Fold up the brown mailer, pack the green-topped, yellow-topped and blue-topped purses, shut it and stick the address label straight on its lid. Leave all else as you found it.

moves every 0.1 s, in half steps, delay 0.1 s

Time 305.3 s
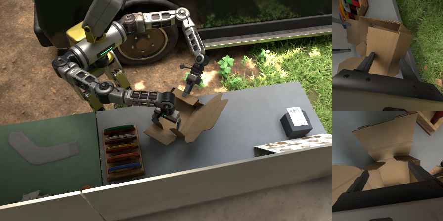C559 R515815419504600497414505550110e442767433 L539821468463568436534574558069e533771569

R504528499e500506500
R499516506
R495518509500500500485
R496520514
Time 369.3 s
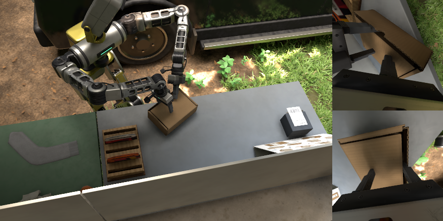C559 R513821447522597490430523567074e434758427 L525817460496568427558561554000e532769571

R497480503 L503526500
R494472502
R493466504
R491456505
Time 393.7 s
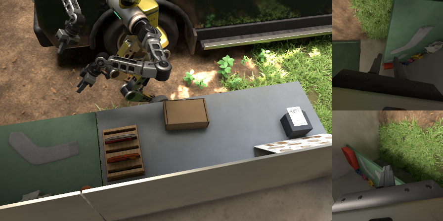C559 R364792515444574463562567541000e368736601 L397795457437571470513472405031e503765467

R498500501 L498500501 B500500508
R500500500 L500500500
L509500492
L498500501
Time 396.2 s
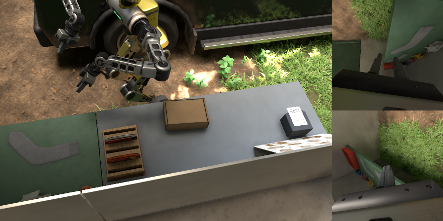C559 R365792514445574462562567542000e368736599 L399795456437571469515472405031e505765467

L500500500
hold
hold
hold
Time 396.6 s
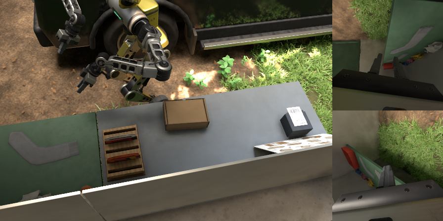C559 R366792513445574462561567542000e368736599 L400795456437571469515472405031e505765468

B500500502
B500500506
B500500509
B500500508
B500500499
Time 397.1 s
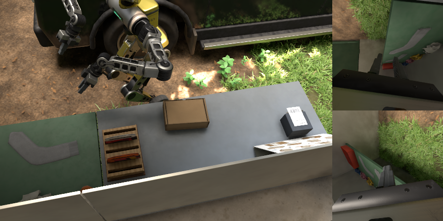C559 R367792511446574461561567543000e368736597 L402795455438571468517472405031e507765468

B505500496
B514500497
B518500500
B513500500
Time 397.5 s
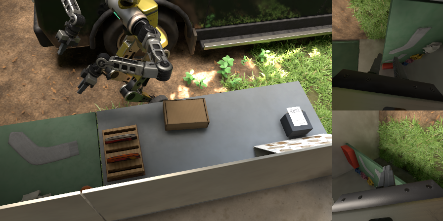C559 R364792510445574461561567543000e364736595 L398795453438571468516472405031e503765465

B504500494
B499500480
B498500463
R497500503 L496500501 B500500449
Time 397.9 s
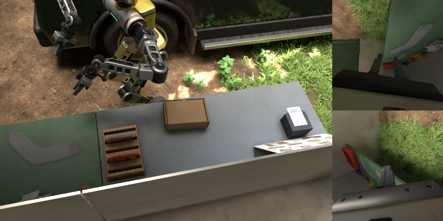C559 R359792512444574464562567540000e364736599 L392795454436571471513472405031e496765463

B500500439
L498500501 B500500433
B500500431
B500500434
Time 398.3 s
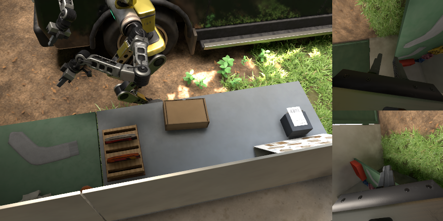C559 R347792533438574475569567528000e368736618 L367795469432571483495472404031e470765458

B500500441
B500500452
B500500466
B500500482
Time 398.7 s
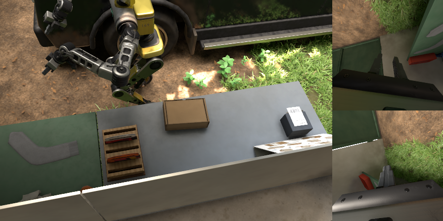C559 R339792552435574485573567516000e373736632 L349795486430571494479472406031e450765458

R500500497 L502500499 B506500495
L503500497 B518500501
B532500501
B540500499
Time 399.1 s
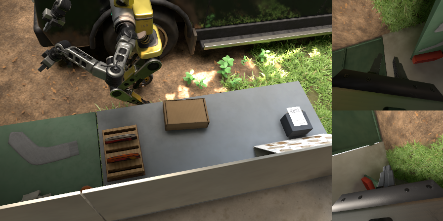C559 R336791553434574486573567515000e371736631 L345794487430571496477472407031e447765457

B537500499
B524500500
hold
hold
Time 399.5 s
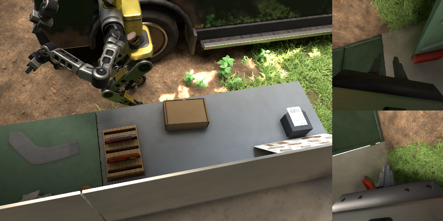C559 R320792550435575487573567515000e356736628 L329795484430572496477472407031e432765454

hold
hold
hold
hold
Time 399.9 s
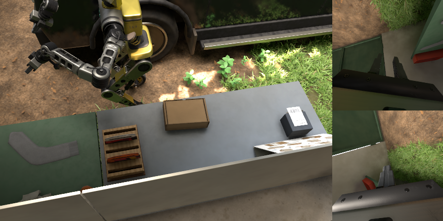C559 R321792550435574486573567515000e357736628 L330795485430571496477472407031e432765454

B500500503
B500500512
B500500526
R502500499 L502500499 B500500540
R500500497 B500500552
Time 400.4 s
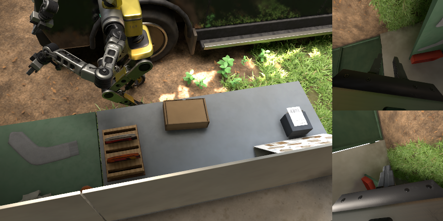C559 R323792546435574484572567518000e355736625 L334795481430571493481472406031e437765454

L502500499 B500500561
R502500499 L502500499 B500500568
R502500499 L502500499 B500500572
B500500573
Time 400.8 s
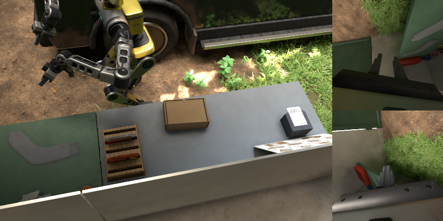C559 R331792525439574473568567530000e349736609 L355795463433571481498472404031e461765455

B500500571
B500500566
B500500558
B500500547
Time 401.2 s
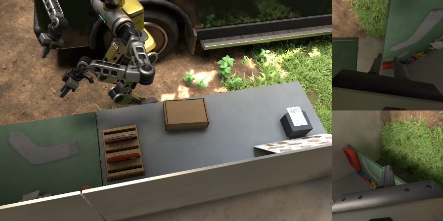C559 R347792503446574461560567544000e346736588 L383795447438571467518472406031e488766462

R498500501 B500500535
L498500501 B500500521
R498500501
R497500503 L496500501
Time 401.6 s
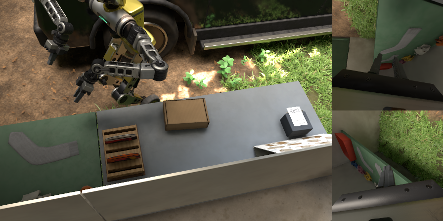C559 R357792493451574455555567550000e346736578 L398795441442571460529472408031e502766468

hold
R500500500
hold
hold
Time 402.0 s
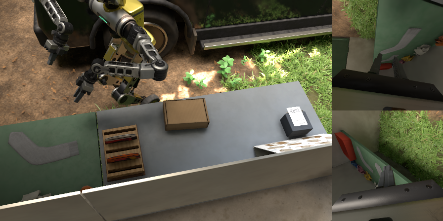C559 R356792493451574455555567550000e346736578 L398795441442571460528472408031e501765468

hold
B495500497
B484500493
B477500490
B480500491
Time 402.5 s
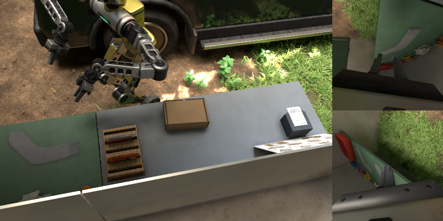C559 R357792495451575455555567550000e348736581 L398795443442572461528472408031e502765469

hold
B499500499
B500500500
B498500499
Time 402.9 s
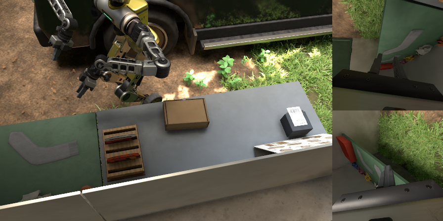C559 R360792501450574456556567549000e352736586 L400795448441571462526472408031e504765472

B497500498
B496500498
B495500498
B493500497
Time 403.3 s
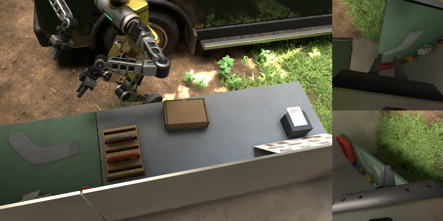C559 R360792502450574456556567549000e353736588 L400795449441571462526472407031e504765473

B493500497
B492500497
B492500496
B491500496
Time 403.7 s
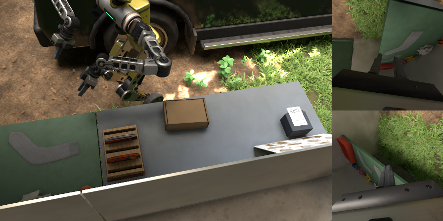C559 R362792505449574457557567548000e355736590 L401795451441571463525472407031e506765474

B491500496
B490500495
B490500495
B490500495
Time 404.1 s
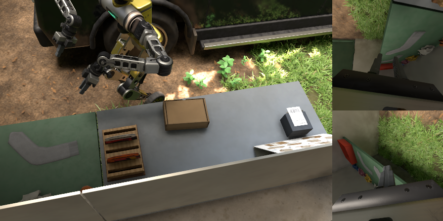C559 R364792508449574457557567547000e358736594 L403795455440571463524472407031e507765476

B490500495
B489500495
B489500495
B489500495
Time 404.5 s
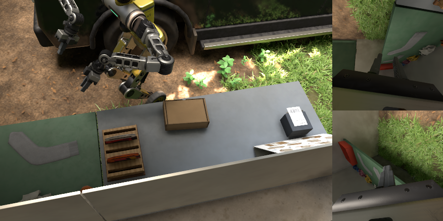C559 R366792513448574458558567547000e362736599 L404795459440571464522472407031e509765479

B489500495
B490500495
B490501495
B490501496
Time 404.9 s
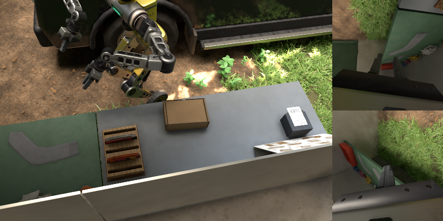C559 R368792517447574459559567546000e365736603 L406795462439571465521472406031e510765480

B490500496
B491499496
B492500496
B493500496
